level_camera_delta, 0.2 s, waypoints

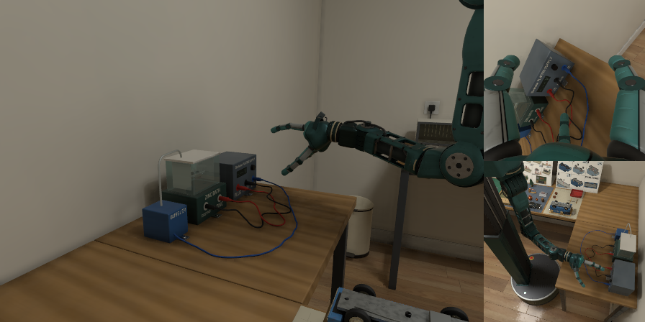R 148 211 1014, -66 55 51, 52 83 -22, 148, tips 0 -85 152, 73 42 153, -73 42 153. Base. Camera 354, 0 23 97, 100 1 0

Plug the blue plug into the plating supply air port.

done
